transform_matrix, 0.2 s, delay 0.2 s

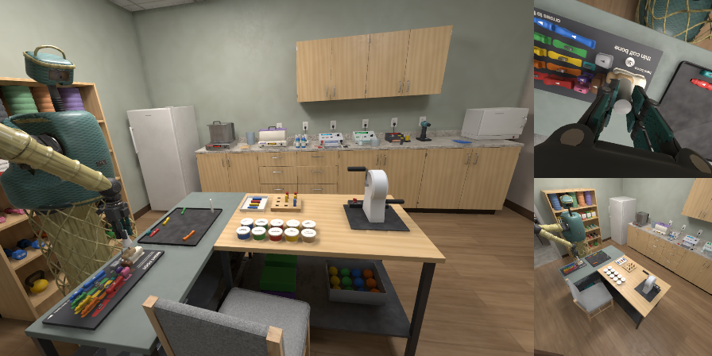R 483 -268 161, 1 -1 -100, 1 100 -1, 23. Base. Camera 1313 -1060 712, -16 93 -33, 99 15 -6
matrix: -1.000 0.007 0.006 0.483 0.007 1.000 -0.006 -0.268 -0.006 -0.006 -1.000 0.161; gripper: 0.023
base: 0.000 0.000 0.000

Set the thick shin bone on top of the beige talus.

matrix: -1.000 0.007 0.006 0.482 0.007 1.000 -0.006 -0.266 -0.006 -0.006 -1.000 0.157; gripper: 0.011
